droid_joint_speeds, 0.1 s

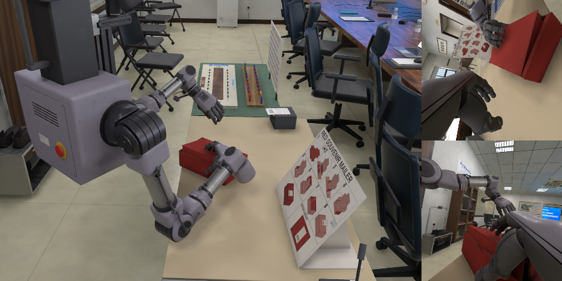R joints 10 2 104 73 -74 -32, 498 -48 865, -1 75 -66, 63 52 58, 85, tips 15 -3 124, 25 97 125, 5 97 125, -15 97 122, -38 95 107. L joints 55 -4 56 40 -90 -103, 713 114 917, 49 -11 -87, 23 97 0, 40, tips 15 -19 124, 23 -75 126, 5 -74 125, -13 -75 122, -34 -75 110. Torso joints 396. Base. Camera -505 -918 1664, 67 57 -47, 65 -76 1

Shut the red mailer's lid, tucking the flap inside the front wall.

[-0.03, 0.01, -0.03, 0.03, 0.02, -0.05, 0.12, 0.000, 0.000, 0.000, 0.000, 0.000, 0.000, 0.000, 0.000, 0.000, 0.000, 0.000, 0.000, 0.000, 0.000, 0.000, 0.00, 0.00, 0.00, 0.00, 0.00, 0.00, 0.58, 0.000, 0.000, 0.000, 0.000, 0.000, 0.000, 0.000, 0.000, 0.000, 0.000, 0.000, 0.000, 0.000, 0.000, 0.000, 0.000, 0.000, 0.000, 0.00]
